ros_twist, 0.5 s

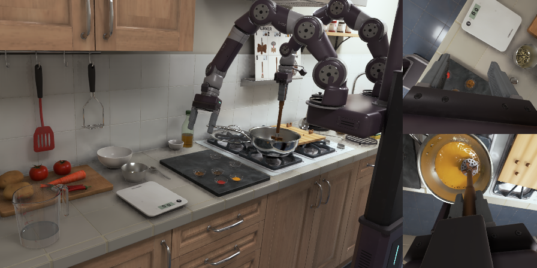R 456 -92 296, 0 0 -100, 36 -93 0, 23. L 389 464 238, -17 41 -89, 92 39 0, 70. Base. Camera -587 1306 603, 72 -63 -29, -64 -77 6

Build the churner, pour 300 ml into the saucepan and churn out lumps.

right_twist: {linear: {x: 0.001, y: -0.001, z: 0.000}, angular: {x: 0.00, y: -0.02, z: -0.02}}
right_gripper: {position: 0.000}
left_twist: {linear: {x: -0.001, y: 0.001, z: 0.000}, angular: {x: 0.00, y: 0.00, z: 0.00}}
left_gripper: {position: 0.070}
cmd_vel: {linear: {x: 0.000, y: 0.000}, angular: {z: 0.000}}
